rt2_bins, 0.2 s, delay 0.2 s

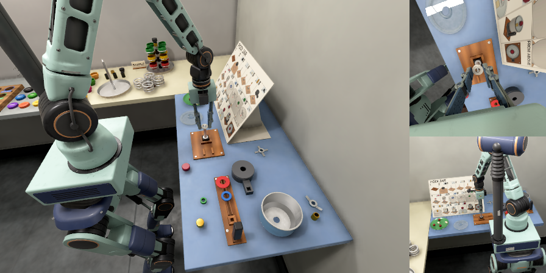R 375 195 908, 0 0 -100, 100 0 0, 29. Base. Camera 320 -415 1435, 6 71 -70, 99 -14 -5

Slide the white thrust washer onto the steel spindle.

0 128 128 110 128 128 128 207 128 128 128
